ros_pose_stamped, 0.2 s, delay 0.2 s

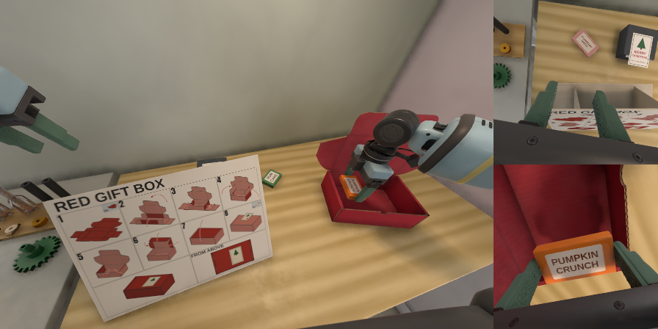R 499 -381 113, 2 2 -100, -98 20 -1, 90. L 453 297 356, 39 2 -92, 4 -100 0, 46. Base. Camera 195 -8 518, 73 -7 -68, -10 -100 0
right_pose: {position: {x: 0.4988, y: -0.3807, z: 0.1129}, orientation: {x: -0.634, y: 0.774, z: 0.001, w: 0.012}}
right_gripper: {position: 0.0897}
left_pose: {position: {x: 0.4532, y: 0.2968, z: 0.3558}, orientation: {x: -0.980, y: -0.019, z: -0.200, w: 0.005}}
left_gripper: {position: 0.0462}
base: {forward: 0.0000, left: 0.0000, turn_left: 0.000}

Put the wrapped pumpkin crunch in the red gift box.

right_pose: {position: {x: 0.5038, y: -0.3833, z: 0.0438}, orientation: {x: -0.631, y: 0.776, z: 0.001, w: 0.011}}
right_gripper: {position: 0.0869}
left_pose: {position: {x: 0.4531, y: 0.2969, z: 0.3559}, orientation: {x: -0.980, y: -0.019, z: -0.200, w: 0.005}}
left_gripper: {position: 0.0804}
base: {forward: -0.0001, left: -0.0001, turn_left: 0.000}
